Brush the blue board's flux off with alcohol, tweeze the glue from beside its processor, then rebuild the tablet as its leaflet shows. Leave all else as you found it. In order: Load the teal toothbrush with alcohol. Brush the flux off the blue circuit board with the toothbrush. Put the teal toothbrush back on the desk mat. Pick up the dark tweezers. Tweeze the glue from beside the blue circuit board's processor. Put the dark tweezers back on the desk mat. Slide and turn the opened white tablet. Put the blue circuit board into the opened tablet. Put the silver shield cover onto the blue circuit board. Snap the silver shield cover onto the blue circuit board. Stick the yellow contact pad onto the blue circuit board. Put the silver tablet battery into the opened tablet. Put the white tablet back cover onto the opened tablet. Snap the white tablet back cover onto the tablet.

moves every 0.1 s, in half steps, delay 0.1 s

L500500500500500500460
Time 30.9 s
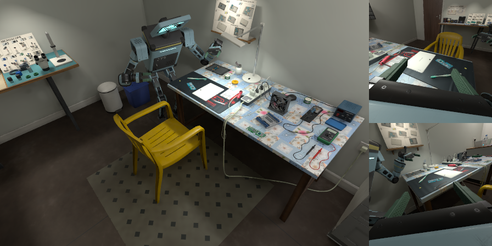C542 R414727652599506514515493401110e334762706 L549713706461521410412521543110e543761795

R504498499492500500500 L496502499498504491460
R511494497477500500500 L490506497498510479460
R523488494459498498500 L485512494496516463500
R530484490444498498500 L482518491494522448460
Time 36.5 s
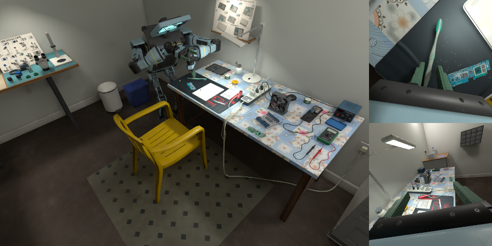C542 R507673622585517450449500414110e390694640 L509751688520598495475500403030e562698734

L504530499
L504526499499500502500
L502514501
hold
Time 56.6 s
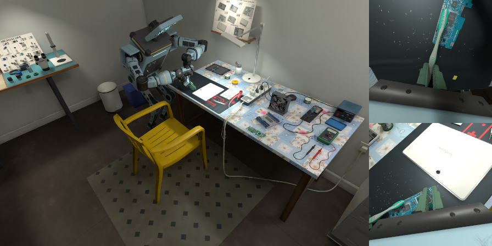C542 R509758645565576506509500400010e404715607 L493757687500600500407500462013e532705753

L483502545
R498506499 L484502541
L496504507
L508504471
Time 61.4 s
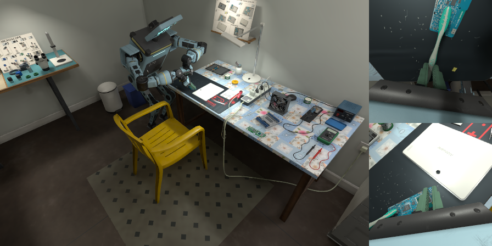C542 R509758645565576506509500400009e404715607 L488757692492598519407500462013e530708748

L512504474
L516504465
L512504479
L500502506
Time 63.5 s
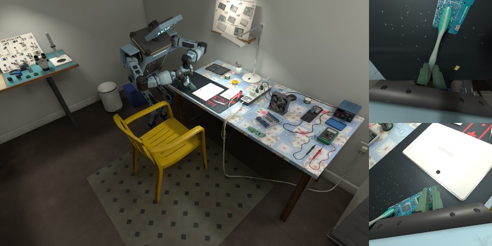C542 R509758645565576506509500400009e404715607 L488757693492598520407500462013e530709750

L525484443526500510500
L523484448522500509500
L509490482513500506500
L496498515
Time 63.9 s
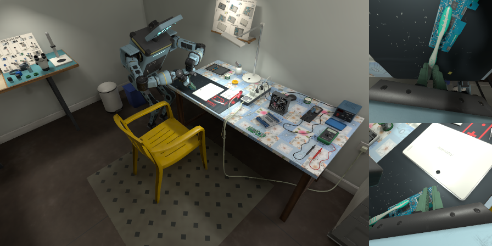C542 R509758645565576506509500400010e404715607 L493753683485592536407500462013e525708737

R498506501 L489502530
L490502528
L498502506502500501500
L508504479
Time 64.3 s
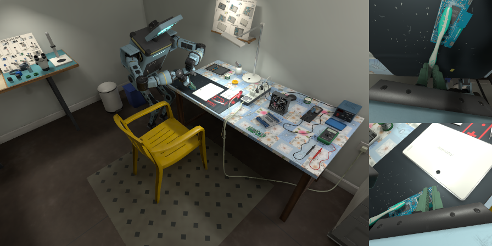C542 R509758645565576506509500400009e404715607 L491753688485591537407500462012e526708740

R498508501499500502500 L513504468
L514502473
L504502495
L492504519
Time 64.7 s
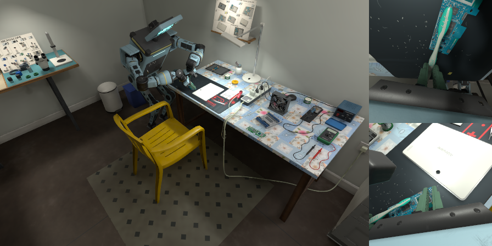C542 R509758645565576506509500400009e404715607 L493754683484591538407500462012e524708736

L487504532
L490502528
L498502506
L509502482
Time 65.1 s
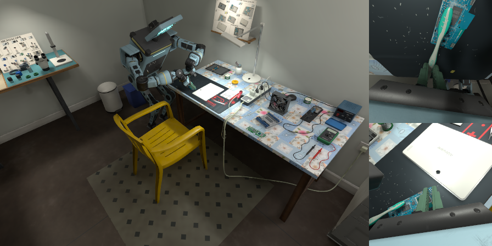C542 R509758645565576506509500400009e404715607 L491754688485591538407500462012e526710739

L513502468
L515504471
L504504495
L492502521
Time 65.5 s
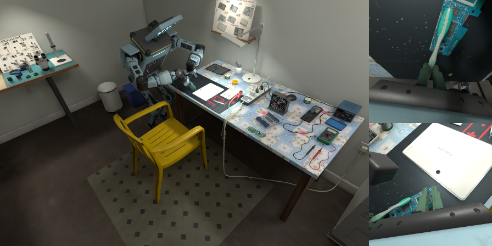C542 R509758645565576506509500400009e404715607 L494755683484591538407500462013e524709736

L489502532
L490502528
L497504503
L504504478
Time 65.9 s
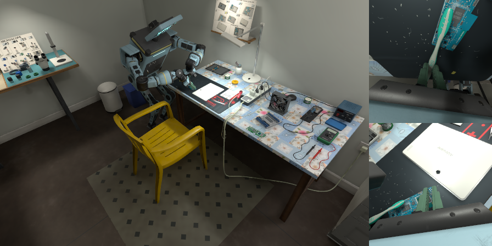C542 R509758645565576506509500400009e404715607 L492755688484591538407500462012e526710740

L510504467
L508502471
L500502494
L492502519
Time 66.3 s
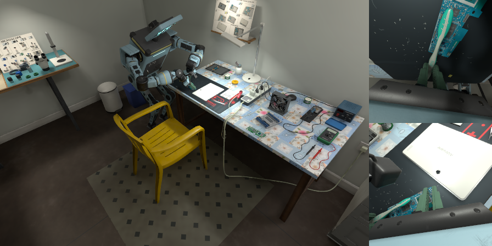C542 R509758645565576506509500400009e404715607 L493756683484591538407500462012e524710736

L489504532
R500508500 L490504528
L498504506
L509504482
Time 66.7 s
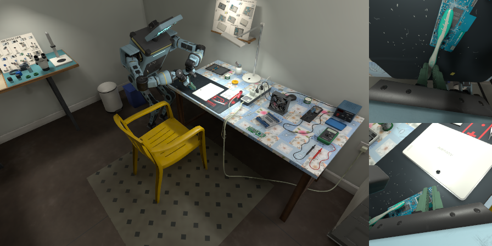C542 R509758645565576506509500400009e404715607 L491756687485591538407500462013e525712739

L516504467
L515504469
L504504493
L495502517
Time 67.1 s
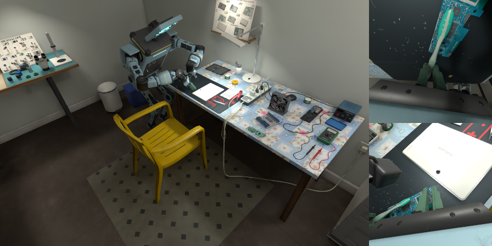C542 R509758645565576506509500400009e404715608 L493756683484591539407500462013e524711736

L489502530
L489502530
L498502506
L509504482
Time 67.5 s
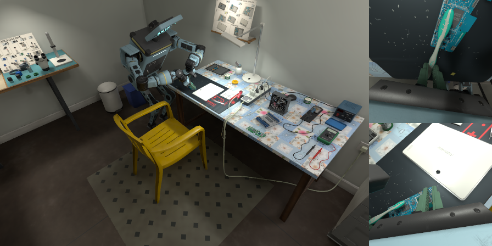C542 R509758645565576506509500400009e404715607 L491756688485591538407500462013e525712740

L513504468
L513502468
L505502491
L495502517
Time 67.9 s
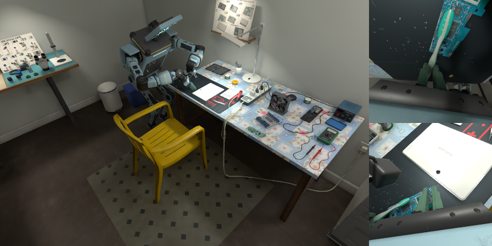C542 R509758645565576506509500400009e404715608 L493756683484591539407500462013e523712736

L489502530
L489502530
L492502519
hold
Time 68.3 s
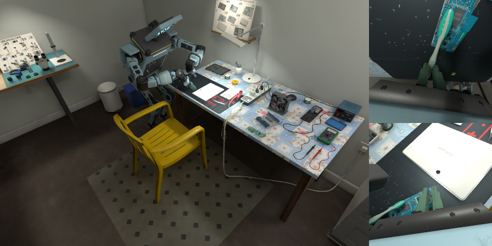C542 R509758645565576506509500400010e404715607 L492756688485591538407500462012e525712740

hold
hold
L497488512e507482506
L493476523500500500500e514464515
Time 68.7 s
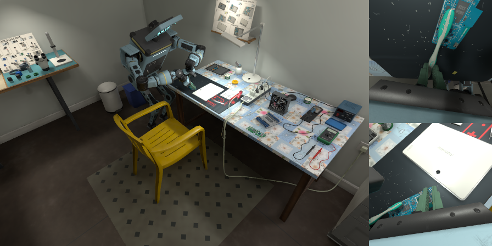C542 R509758645565576506509500400010e404715607 L491756689484591538407500462012e526713741

L492470529495496496500e521454527
L493474525489490495500e521452533
L507480498479480488500e519446535
L522488469468472480500e513452527
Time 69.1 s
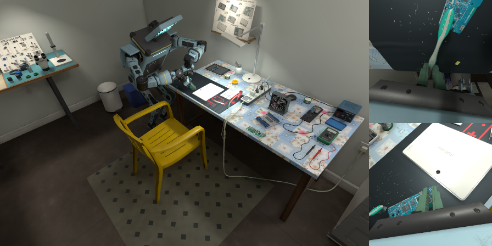C542 R509758645565576506509500400009e404715607 L490751694486593534409501459012e530704746

L530494455465468477500e510468524
L531496453465468477500
L526494462470474481500
L519494472477482485500
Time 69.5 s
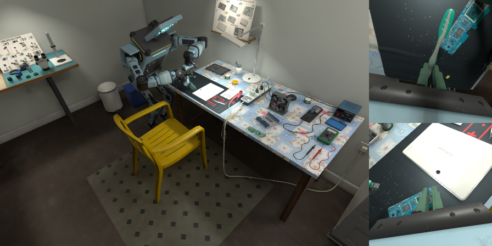C542 R509758645565576506509500400009e404714608 L496749685498600505422501437012e532696751

L511498484488490492500
L504500495
hold
hold
R498488501501504502500 L502486501502498501500
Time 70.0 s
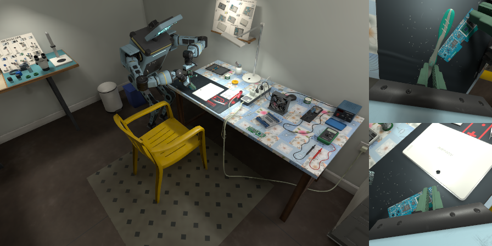C542 R509758645565576506509500400009e404715608 L497748682503600497426500432012e532696752

R496470501507510506508 L506472502503492505500
R492460500518526511500 L516476509508478515500
R485466500528542517500 L527490516516462525500
R483482501534550520500 L530510517518454530500
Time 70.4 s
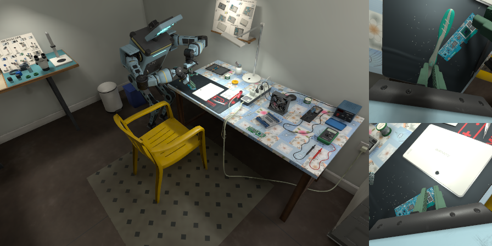C542 R508752645562579505499507400017e405712607 L499744683498600500432498427012e533695753

R483496501534554520500 L531526515518454532500
R483502501534554520500 L531534515518454530500e505530524
R483502501536552521500 L528538512517458528500e503528518
R483500501536554521500 L518536509513470520500e502522515
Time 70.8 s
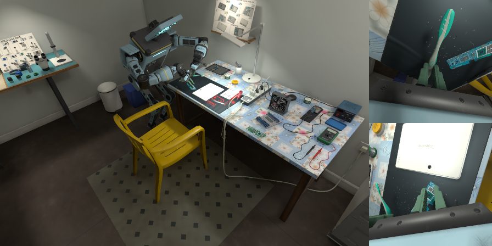C542 R504750646551586503459528413017e407712609 L506748687473596509462497408012e534700758

R482500503532554520500 L511530505505484510500
R482500503530556519500 L504518501501494502500
R482500503529556521500
R483502501527558522500 L500500500
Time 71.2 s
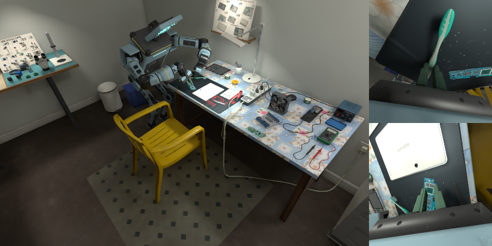C542 R500750646540591507424537446017e409714610 L509754688462592509476500403012e534704760

R483502501525558522500e509498505
R482502503523558521500e509498505
R480500503520560523500e509498505
R480500503520560523500
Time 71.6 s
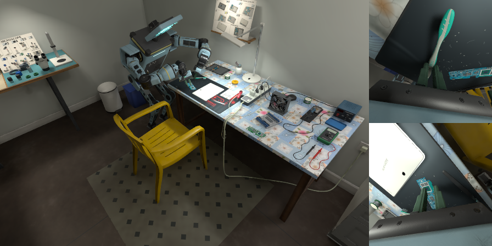C542 R496750647528595510405529491017e411714611 L509754688462592509476500403012e534704760

R483498501518560524500
R483500501516560525500
R482500503514560525500
R480500503512560524500
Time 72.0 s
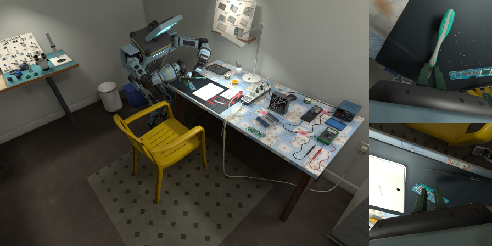C542 R492750647516598513408510538017e413714612 L509754688462592509476500403012e534704760

R480500503510560524500
R483500501507562525500e509496505
R483500501507562527500e509494505
R482498503505562526500e508484500
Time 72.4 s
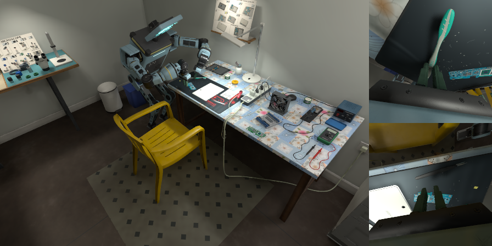C542 R488750648504599515434491575017e415714614 L508754688462592509476500403012e534704760

R480500503503562526500e505476497
R481498501498560527500e506478500
R481498501498560529500e508472500
R482500503495560530500e508470500
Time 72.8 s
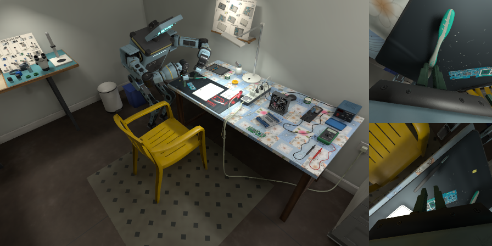C542 R484750648492598518478481596017e417710614 L509754688462592509476500403012e534704760

R482498503493560529500e506468500
R480498505493560529500e506474500
R480498503493560529500e506482502
R482502503493558529500e504478501
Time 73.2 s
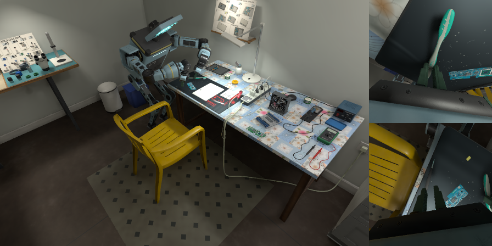C542 R480749649479596520526486595017e418704614 L509755688462592509476500403012e534704760

R484504504494556527500e504484501
R489512503496542520500e502500501
R493520502499524512500e498508499
R496516501
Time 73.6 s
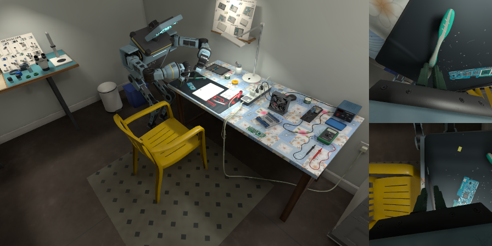C542 R477750650470592526562498578017e419701614 L509754688462592509476500403012e534704760

R498506499499502502500
hold
hold
L501508498502500501500
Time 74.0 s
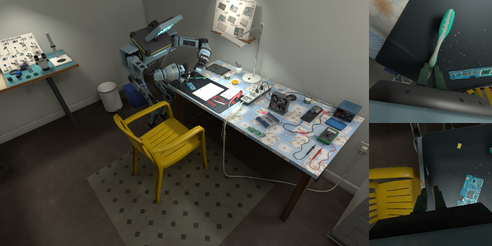C542 R476753650468591527566500575017e419702614 L508754688462592509476500403012e534704760

L501512498
L500510500
hold
L500502500
